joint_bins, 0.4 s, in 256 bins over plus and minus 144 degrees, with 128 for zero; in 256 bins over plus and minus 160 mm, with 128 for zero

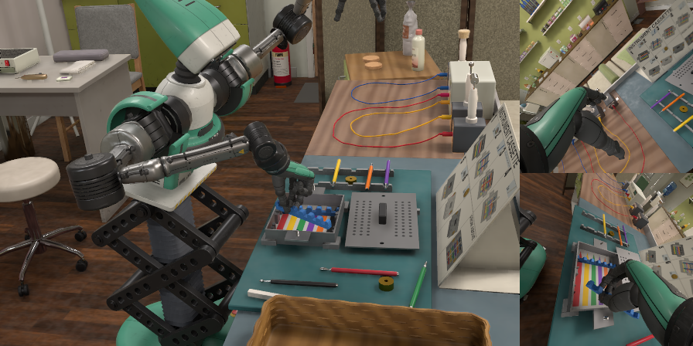R joints 131 80 -108 119 118 -66 -36, 444 -224 96, -1 -3 -100, 32 95 -3, 4, tips 16 38 124, 24 57 125, 7 57 125, -10 42 56, -22 42 51. L joints 139 56 -67 91 89 -110 35, 480 280 410, 0 0 -100, -100 0 0, 96, tips 15 12 123, 21 -106 124, 4 -106 125, -13 -107 122, -28 -104 102. Torso joints 151. Base. Camera 893 -1366 765, -37 82 -43, 92 38 -8

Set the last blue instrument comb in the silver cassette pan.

125 122 128 124 135 122 109 0 128 128 128 128 128 128 128 128 128 128 128 128 128 128 128 128 128 128 128 128 128 128 255 128 128 128 128 128 128 128 128 128 128 128 128 128 128 128 128 128 128 128
